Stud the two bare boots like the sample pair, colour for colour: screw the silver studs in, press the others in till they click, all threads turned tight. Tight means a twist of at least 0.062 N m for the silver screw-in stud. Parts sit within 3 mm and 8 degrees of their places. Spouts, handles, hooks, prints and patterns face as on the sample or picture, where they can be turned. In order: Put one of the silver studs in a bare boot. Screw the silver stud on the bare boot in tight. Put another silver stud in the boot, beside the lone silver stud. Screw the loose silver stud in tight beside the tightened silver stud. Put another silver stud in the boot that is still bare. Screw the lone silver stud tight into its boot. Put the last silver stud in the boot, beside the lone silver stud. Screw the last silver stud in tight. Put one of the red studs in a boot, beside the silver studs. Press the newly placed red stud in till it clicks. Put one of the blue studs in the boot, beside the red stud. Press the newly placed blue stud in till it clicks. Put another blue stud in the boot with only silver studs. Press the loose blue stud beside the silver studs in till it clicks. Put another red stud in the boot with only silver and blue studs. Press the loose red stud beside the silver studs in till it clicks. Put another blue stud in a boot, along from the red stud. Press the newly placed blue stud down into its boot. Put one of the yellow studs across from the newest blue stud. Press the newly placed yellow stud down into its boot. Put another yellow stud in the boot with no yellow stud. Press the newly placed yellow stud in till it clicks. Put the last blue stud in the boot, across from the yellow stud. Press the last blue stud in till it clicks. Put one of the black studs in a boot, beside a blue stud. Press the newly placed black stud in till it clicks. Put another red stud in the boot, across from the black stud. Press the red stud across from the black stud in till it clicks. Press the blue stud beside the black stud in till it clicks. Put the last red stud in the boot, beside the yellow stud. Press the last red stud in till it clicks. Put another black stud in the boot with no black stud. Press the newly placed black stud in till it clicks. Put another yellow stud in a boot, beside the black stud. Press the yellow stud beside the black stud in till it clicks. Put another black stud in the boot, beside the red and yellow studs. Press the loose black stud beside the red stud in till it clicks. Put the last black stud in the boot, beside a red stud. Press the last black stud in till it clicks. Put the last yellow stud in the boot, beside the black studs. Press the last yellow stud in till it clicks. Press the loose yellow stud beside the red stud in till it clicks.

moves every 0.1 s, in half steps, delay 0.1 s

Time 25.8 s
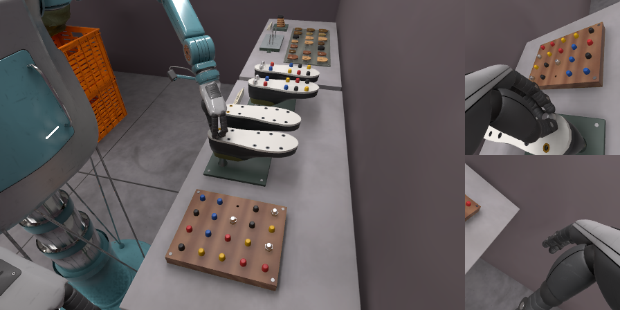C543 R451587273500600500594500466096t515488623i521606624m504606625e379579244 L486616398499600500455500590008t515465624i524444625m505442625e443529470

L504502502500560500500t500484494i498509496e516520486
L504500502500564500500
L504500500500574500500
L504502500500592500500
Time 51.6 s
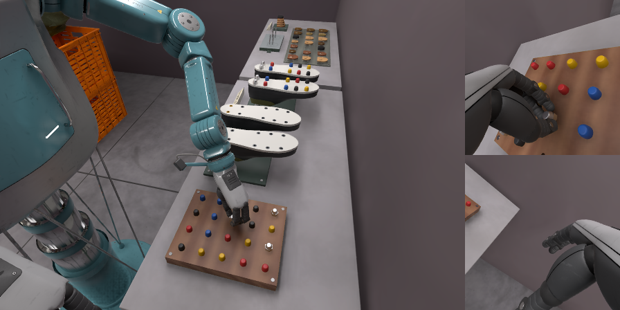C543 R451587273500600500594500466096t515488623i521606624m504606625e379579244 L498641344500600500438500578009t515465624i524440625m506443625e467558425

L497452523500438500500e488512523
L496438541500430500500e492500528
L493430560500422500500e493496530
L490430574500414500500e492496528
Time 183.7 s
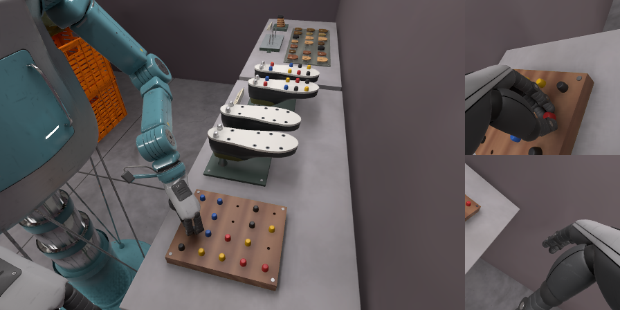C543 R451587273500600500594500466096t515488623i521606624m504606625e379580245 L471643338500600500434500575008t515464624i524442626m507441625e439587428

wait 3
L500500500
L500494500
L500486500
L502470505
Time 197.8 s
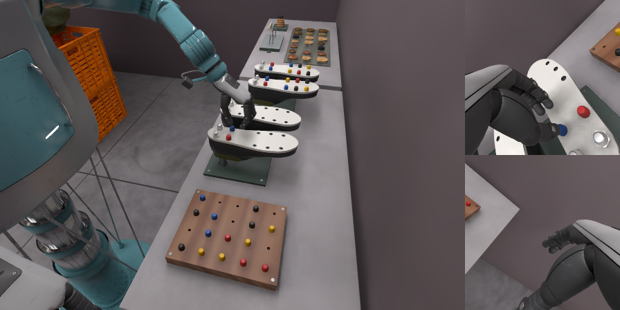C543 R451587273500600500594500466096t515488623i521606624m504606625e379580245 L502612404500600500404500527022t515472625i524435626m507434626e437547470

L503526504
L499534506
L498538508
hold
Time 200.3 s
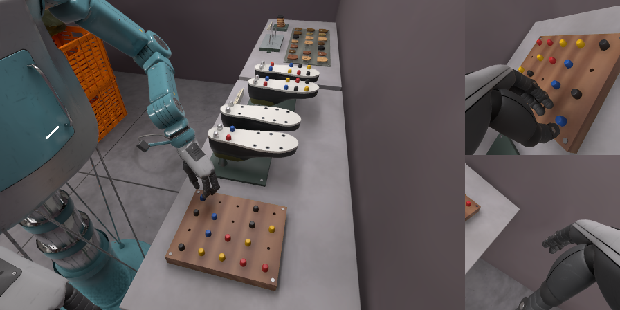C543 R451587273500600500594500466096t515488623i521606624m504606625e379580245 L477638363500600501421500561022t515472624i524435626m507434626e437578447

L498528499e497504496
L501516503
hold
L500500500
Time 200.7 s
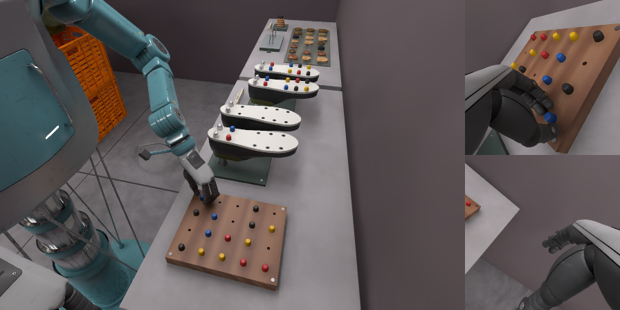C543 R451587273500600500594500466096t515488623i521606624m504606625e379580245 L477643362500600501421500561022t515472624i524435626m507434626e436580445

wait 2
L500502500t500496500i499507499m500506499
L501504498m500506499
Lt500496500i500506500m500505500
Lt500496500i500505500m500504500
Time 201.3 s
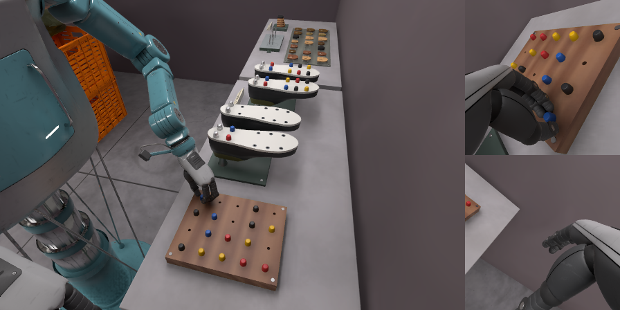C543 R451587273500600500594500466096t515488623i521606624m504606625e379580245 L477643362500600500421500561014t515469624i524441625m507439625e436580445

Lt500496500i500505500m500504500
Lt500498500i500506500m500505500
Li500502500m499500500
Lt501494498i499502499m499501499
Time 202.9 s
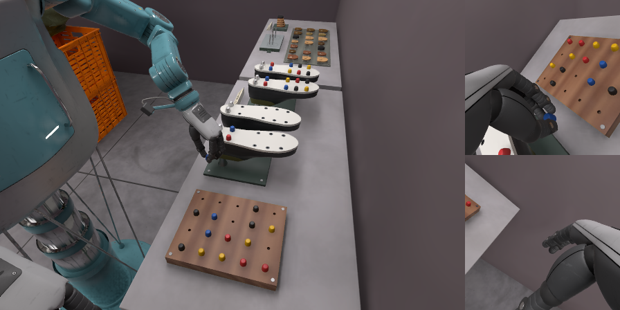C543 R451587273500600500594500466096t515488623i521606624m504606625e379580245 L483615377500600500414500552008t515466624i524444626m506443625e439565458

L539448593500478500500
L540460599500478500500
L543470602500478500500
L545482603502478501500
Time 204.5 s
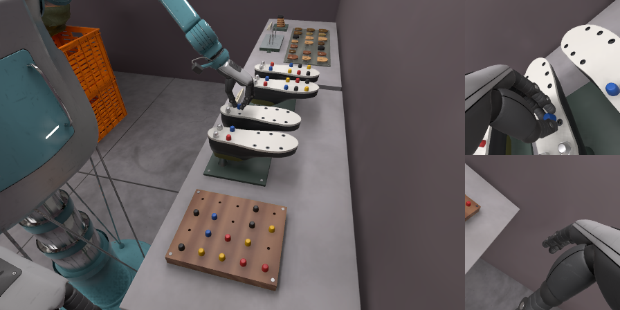C543 R451587273500600500594500466096t515488623i521606624m504606625e379580245 L504612428500600500401500511008t515466624i524444626m506443625e433528475

L500522500
L500516500
L500512500
L500510500
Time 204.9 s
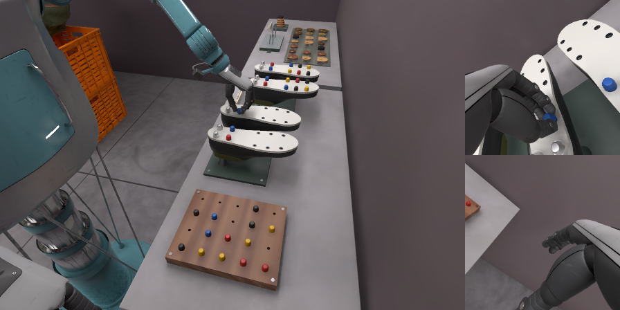C543 R451587273500600500594500466096t515488623i521606624m504606625e379580245 L504616428500600500401500511008t515466624i524444626m506443625e433532475

hold
hold
L500502500
hold
hold
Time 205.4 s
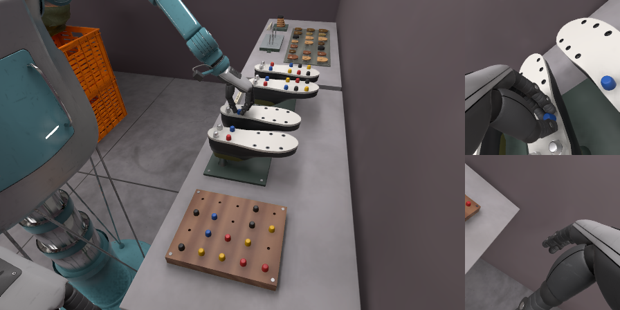C543 R451587273500600500594500466096t515488623i521606624m504606625e379580245 L504617428500600500401500511008t515466624i524444626m506443625e433533475

Lt500497499i499502499m500502499
Lt500501500i500501500m500501500
Li500499500m500499500
Lt500501500i500498500m500498500
Lt500502500i500497500m500497500
Lt500503500i500497500m500496500
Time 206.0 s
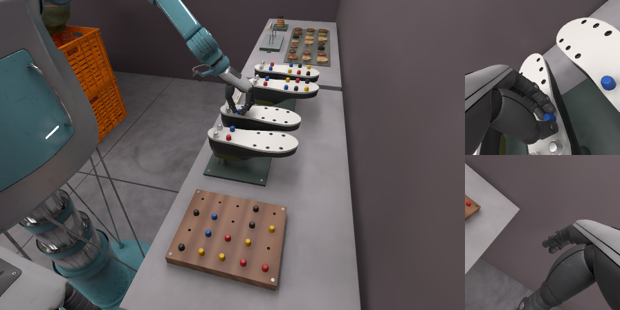C543 R451587273500600500594500466096t515488623i521606624m504606625e379580245 L504617428500600500401500511011t515468624i524443626m506441625e433533475

Lt500505500i500492500m500493500
Li500492500m500495500
Lt501503500i500495500
Lt501501500
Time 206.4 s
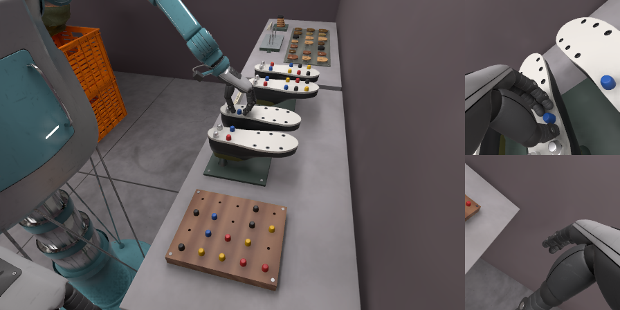C543 R451587273500600500594500466096t515488623i521606624m504606625e379580245 L504617428500600500401500511023t514473624i524435626m506435625e433533475

L500492500
L500482500t500499500
L505474498
L513476498
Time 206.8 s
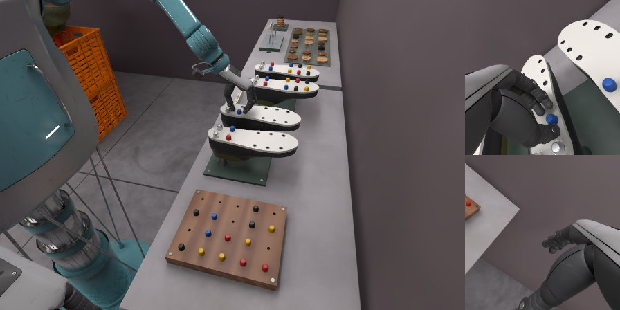C543 R451587273500600500594500466096t515488623i521606624m504606625e379580245 L504615428500600500401500511023t515473624i524434626m506435625e433532475

L519486499
L523498499
L521508500
L511520501
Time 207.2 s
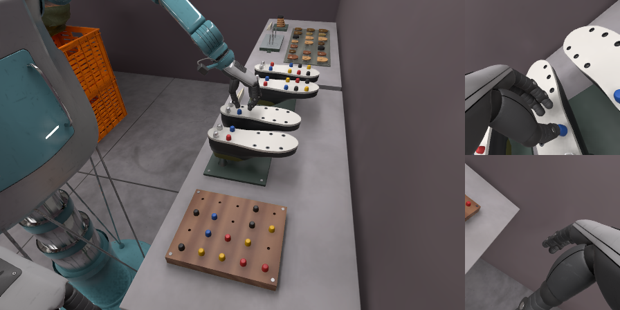C543 R451587273500600500594500466096t515488623i521606624m504606625e379580245 L508612427500600500401500511023t515472624i524434626m506435625e434533475

L503526504
L497532505
L496538507
hold
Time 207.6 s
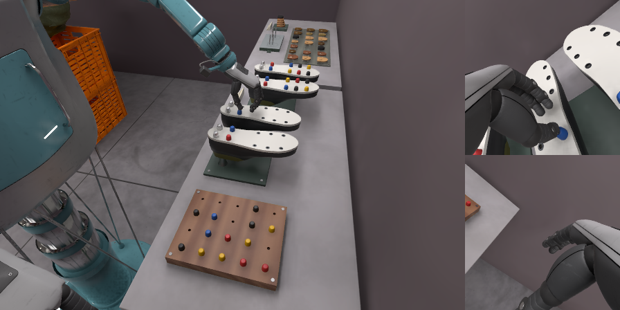C543 R450587273500600500594500466096t515488623i521606624m504606625e379579245 L509614427501600499401501511021t516471623i524434626m506435625e434536474

hold
Lt499502502
Lt499503502
L497532505
L498518504
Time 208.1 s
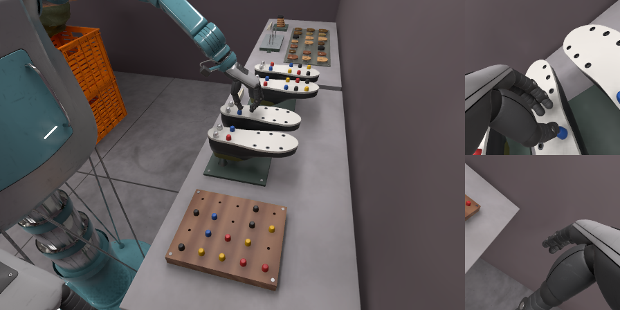C543 R450587273500600500594500466096t515488623i521606624m504606625e379580245 L509614427500600499401500511020t516470624i524434626m506435625e434536474

L499498497t498504502
L497478480
L493462458501502498500t499504501
L489464428501506498500t501499499
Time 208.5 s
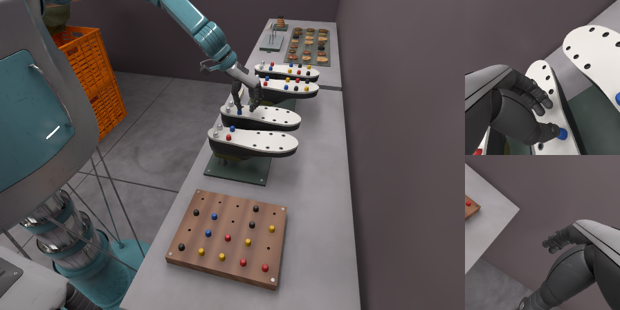C543 R451587273500600500594500466096t515488623i521606624m504606625e379580245 L509612426499600500401499511024t514473625i524434626m506435625e435535474

L486480404500512500500e521554477
L483496391500518500500t501498499e528570465
L483504387500522500500e531576455
L482512386500524500500
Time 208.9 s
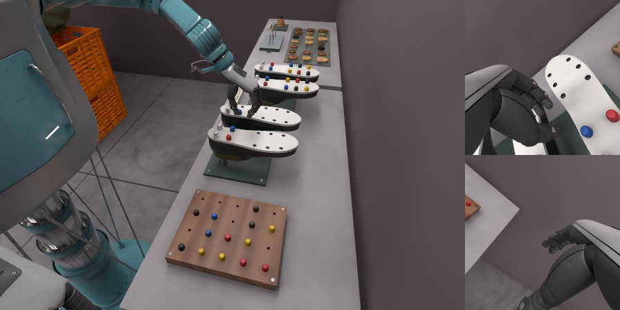C543 R451587273500600500594500466096t515488623i521606624m504606625e379580245 L506607408500600500402500519023t515472625i524434626m506435625e438545470

L483518387500524500500
L484526390500526500500
L483530391500526500500
L482534393498526499500
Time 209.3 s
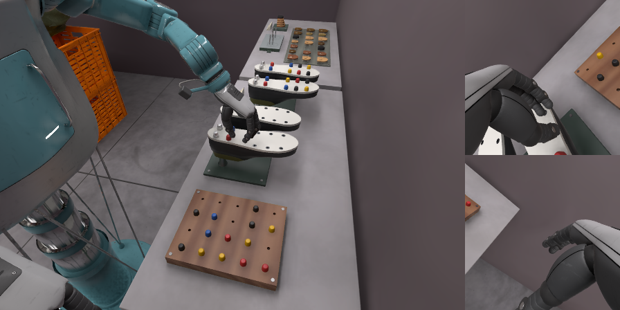C543 R451587273500600500594500466096t515488623i521606624m504606625e379580245 L503611384500600500407499536022t515472624i524434626m506435625e445561457

L482536393498528499500
L484542394500528500500
L485546397500526500500
L484550398498522499500e515532422
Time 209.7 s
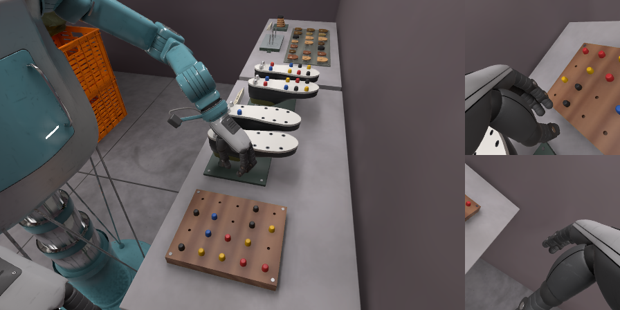C543 R451587273500600500594500466096t515488623i521606624m504606625e379580245 L499619361500600500416499554022t515472624i524434626m506435625e450572441

L485554401498520499500
L485558408498520499500
L487560418500516500500
L492556443500510500500
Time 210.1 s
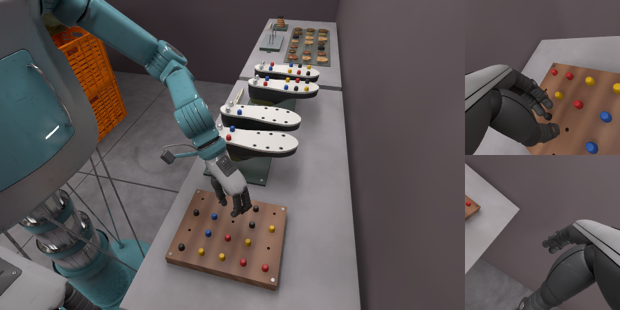C543 R451587273500600500594500466096t515488623i521606624m504606625e379580245 L496630340500600500425500566022t515472624i524434626m506435625e452578425

L495552468
L496542486
L497532496
hold
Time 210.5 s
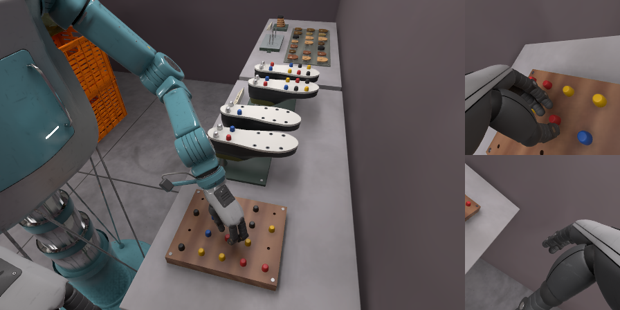C543 R451587273500600500594500466096t515488623i521606624m504606625e379580245 L495641332500600500428499570022t515472624i524434626m506435625e451582415

L500506500
hold
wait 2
L501502503t500495500i500506500m500505500
hold
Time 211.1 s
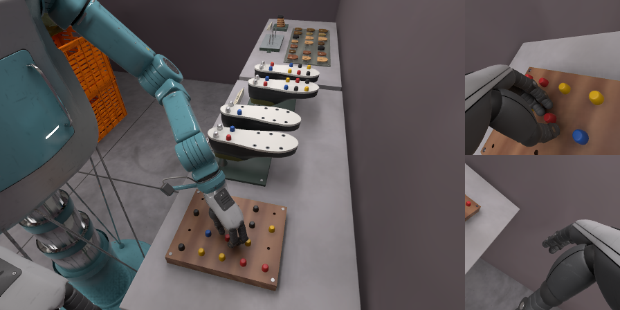C543 R451587273500600500594500466096t515488623i521606624m504606625e379580245 L495643331500600500428500570022t515472624i524434626m506435625e450582415

L500502500t500495500i500506500m500505500
Lt500495500i500506500m500505500
Lt500496500i500506500m500505500
Lt500501500i500502500m500505500
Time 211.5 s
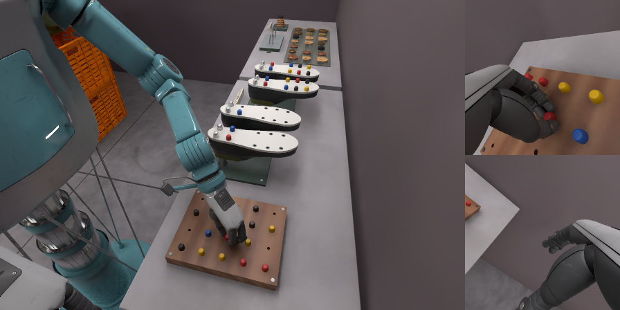C543 R451587273500600500594500466096t515488623i521606624m504606625e379580245 L495643332500600500428500570010t515466625i524442626m506441626e450582415

Lt500496499i499503499m500501499
Lt501491497i499504498m500502498
hold
Lt501491498m500503499
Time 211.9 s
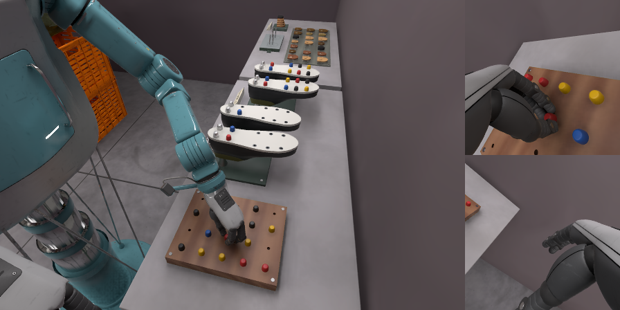C543 R451587273500600500594500466096t515488623i521606624m504606625e379580245 L495643332500600500428500570008t515466625i524443626m507443625e450582415

L500492500i499505499
L501482503t501493498
L502466510
L502452522500498500500
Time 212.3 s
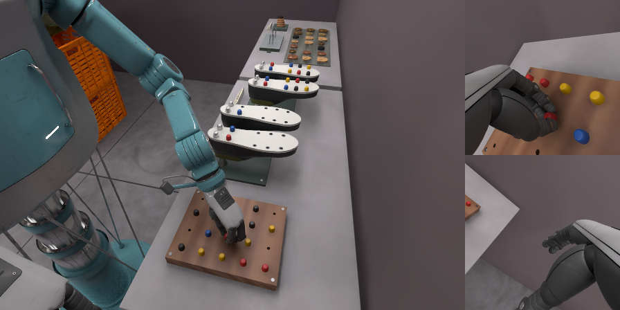C543 R451587273500600500594500466096t515488623i521606624m504606625e379580245 L495642332500600500428500570008t515465625i525443626m507442626e450582416

L506440544500494500500
L508432566500490500500e510472566
L509434582500488500500e506466578
L512438588500486500500
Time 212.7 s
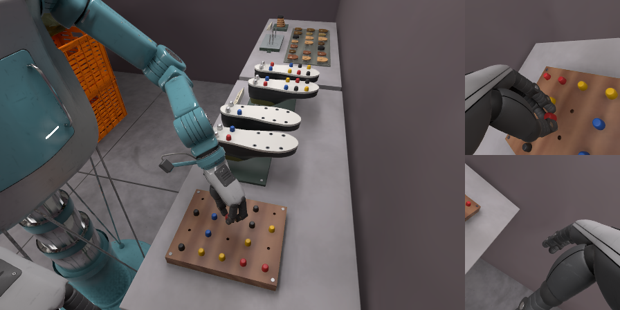C543 R451587273500600500594500466096t515488623i521606624m504606625e379580245 L496630340500600500425500567008t515465624i525443626m507443625e452578425

L512446592500484500500
L511450594500482500500
L511456599502480501500
L513460600501480503500
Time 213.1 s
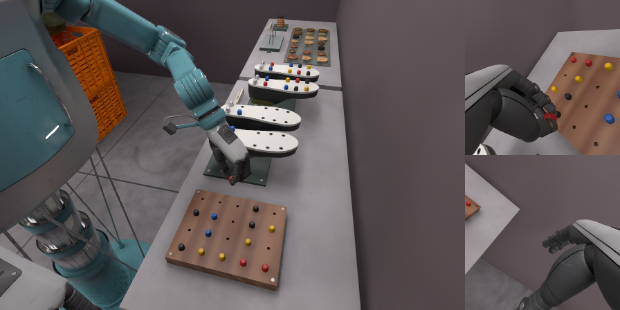C543 R451587273500600500594500466096t515488623i521606624m504606625e379580245 L498618360501600500418501558008t515465624i525443626m507443625e450571442

L513464602500480500500
L513468602500480500500
L512472604500478500500
L512478604502478501500
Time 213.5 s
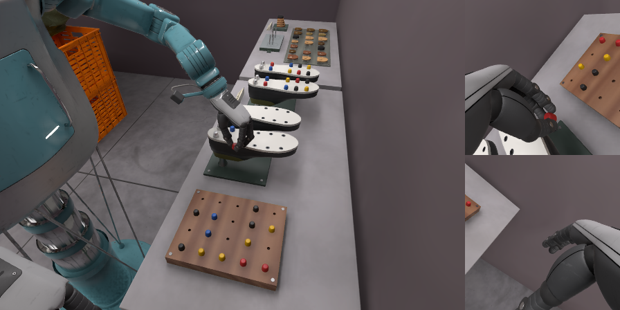C543 R451587273500600500594500466096t515488623i521606624m504606625e379580245 L500610381500600500411501545008t515465624i525443626m507443625e445560458

L511482606502478501500
L511486606500478500500
L513490607500478500500
L515496608500480500500
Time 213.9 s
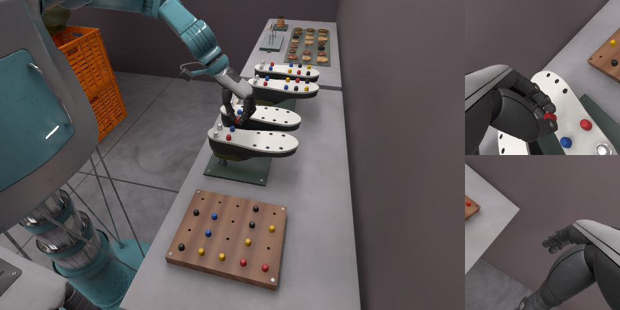C543 R451587273500600500594500466096t515488623i521606624m504606625e379580245 L503606404500600500405500530008t515465624i525443626m507443625e438544470

L513504607500482500500
L511510606502482501500
L509518593502482501500
L510524575500484500500
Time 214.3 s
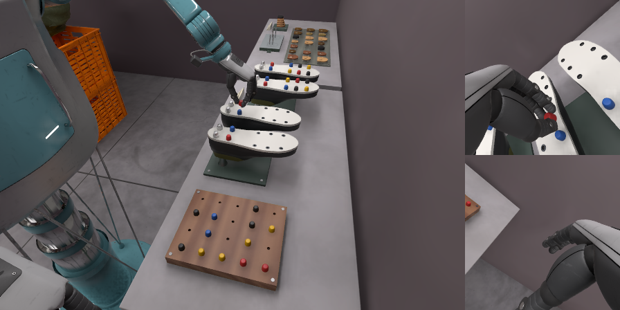C543 R451587273500600500594500466096t515488623i521606624m504606625e379580245 L505606426500600500401500516008t515465624i525443626m507443625e433526476

L506528548500486500500
L502524526500488500500
L500514509
hold
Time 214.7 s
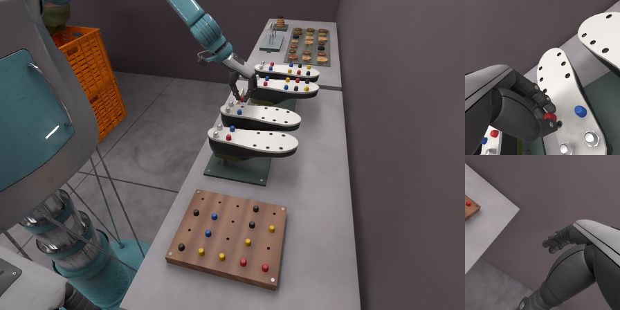C543 R451587273500600500594500466096t515488623i521606624m504606625e379580245 L506611437500600500400500506008t515465624i525443626m507443625e433523476

L501502498
hold
hold
L502510501t502492498
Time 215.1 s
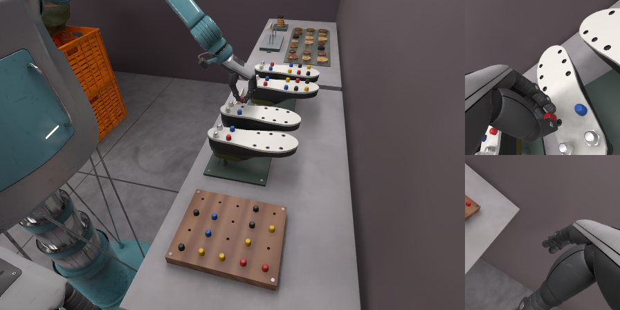C543 R451587273500600500594500466096t515488623i521606624m504606625e379580245 L506612438500600500400500505008t515465624i525443626m507443625e433524476

L501518503
L499520502
L500516500
L500514500500498500500
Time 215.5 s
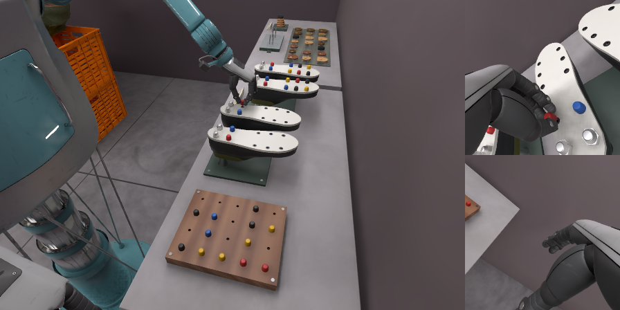C543 R451587273500600500594500466096t515488623i521606624m504606625e379580245 L506615438500600500400500505007t515465624i525443626m507443625e433527476

L500512500
hold
hold
Lt501494499i499504499
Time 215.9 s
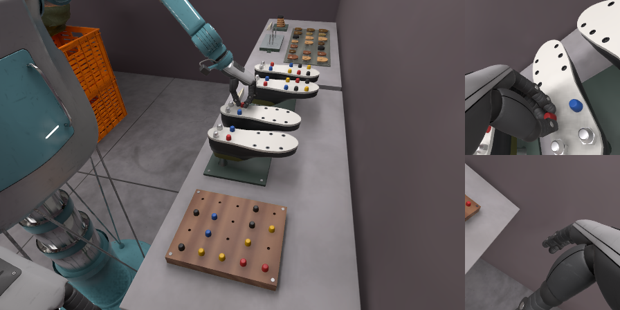C543 R451587273500600500594500466096t515488623i521606624m504606625e379579245 L506617438500600500400500504007t515466625i525444626m507443625e433528476

Lt500498500i500501500m500501500
Lt500501500i500499500m500499500
Li500498500m500498500
Lt500502500i500498500m500498500
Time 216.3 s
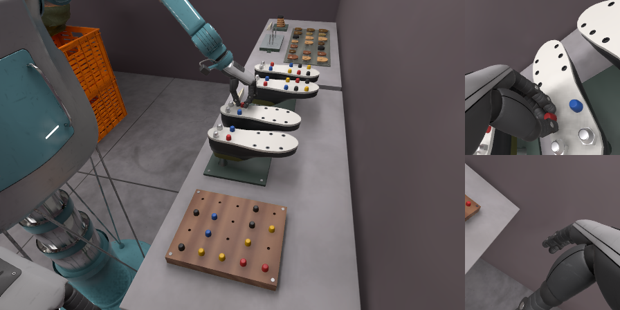C543 R451587273500600500594500466096t515488623i521606624m504606625e379580245 L507617438500600500400500504009t515467625i525443626m507443626e433528476

Lt500502500i500497500m500497500
Lt500505500i500493500m500494500
Lt500505499i500490499m500494500
Li500491499
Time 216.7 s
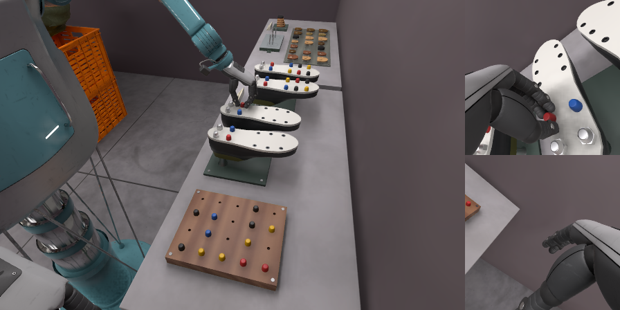C543 R451587273500600500594500466096t515488623i521606624m504606625e379580245 L506617438500600500400500504015t515469625i525440626m507439625e433529476

Lt500501500i499496499
L500498500i499501500
L500488500t500499500
L502476501i500502500
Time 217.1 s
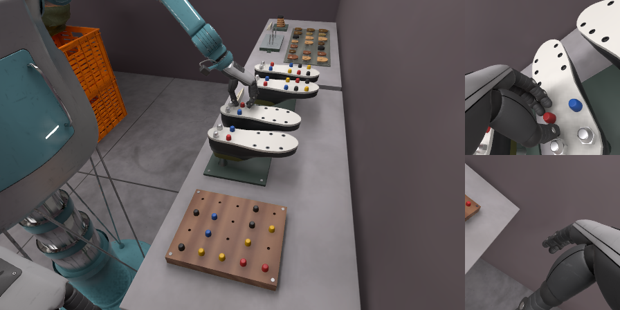C543 R451587273500600500594500466096t515488623i521606624m504606625e379580245 L506617438500600500400500504024t515472625i524433625m507435626e433528476

L507474499
L514478499i500501500
L523490499
L526502498
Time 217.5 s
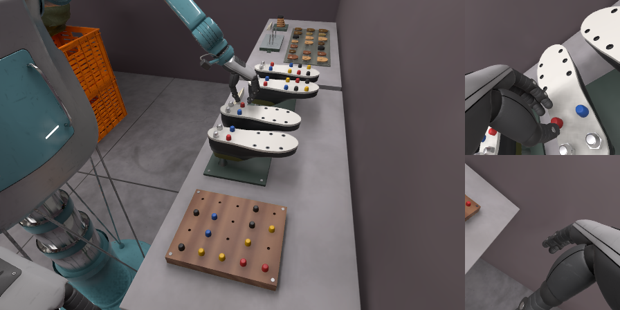C543 R451587273500600500594500466096t515488623i521606624m504606625e379580245 L508612438500600500400500504022t515472624i524434625m507435626e433526476

L516516500
L505524503
L500528504
L496536507
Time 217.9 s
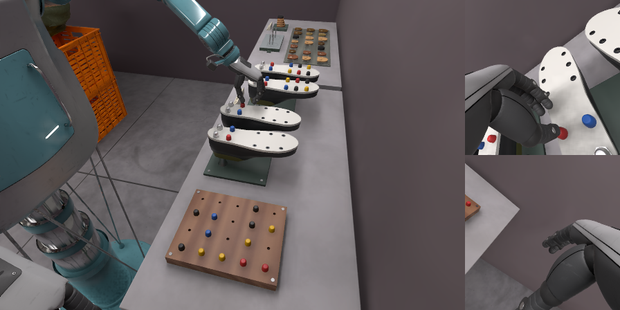C543 R451587273500600500594500466096t515488623i521606624m504606625e379579245 L512613438500600500400500504023t515473624i524435625m507435626e434531475

L496538507
hold
L499536506502500501500
Lt499499501
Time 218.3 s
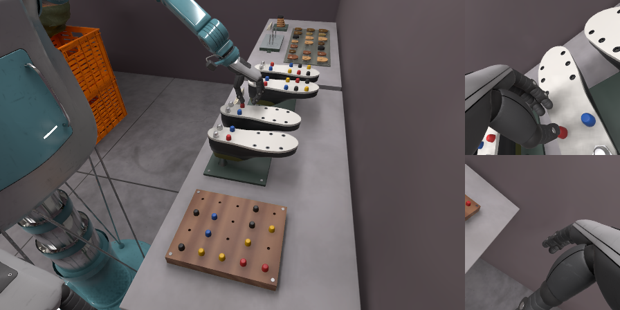C543 R450587273500600500594500466096t515488623i521606624m504606625e379579245 L511614438500600499400500505022t516472624i524435625m507435626e434532475

hold
hold
L498516504t499499501
L499496497
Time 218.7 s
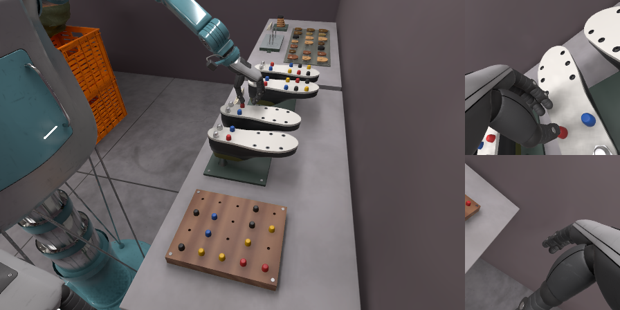C543 R450587273500600500594500466096t515488623i521606624m504606625e379580245 L511614438499600500400499505021t516471624i524435625m507435626e434531475

L499472481
L492452460t499501501
L479454430501506498500t500501500
L471470405501514498500
